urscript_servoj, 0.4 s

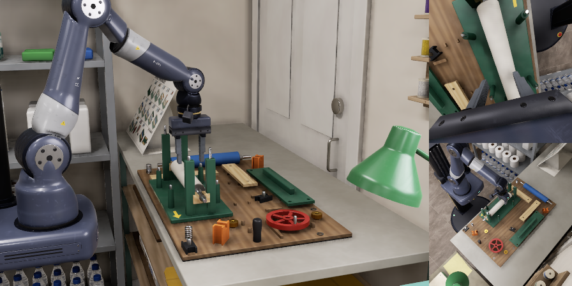R joints -15 26 95 0 59 106, 452 108 1008, 0 0 -100, -100 1 0, 54. Torso joints 531. Base. Camera 111 -1284 1415, 28 93 -25, 96 -29 -1
servoj([-0.2669, 0.4527, 1.6499, 0.0026, 1.0374, 1.8419])
rq_move(130)
set_torso([0.531])
set_base([0.000, 0.000, 0.0000])

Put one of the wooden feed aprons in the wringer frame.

servoj([-0.3762, 0.6737, 1.3024, 0.0031, 1.1664, 1.9511])
